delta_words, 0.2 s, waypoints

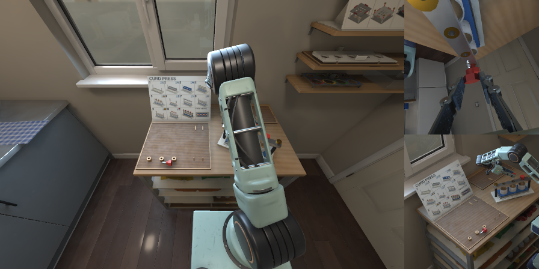R 253 479 490, 70 58 -42, 52 0 86, 35. Base. Camera 1562, 0 76 65, 100 0 0

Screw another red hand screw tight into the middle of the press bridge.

R down 5 tipaway 1 close 7 B500500500
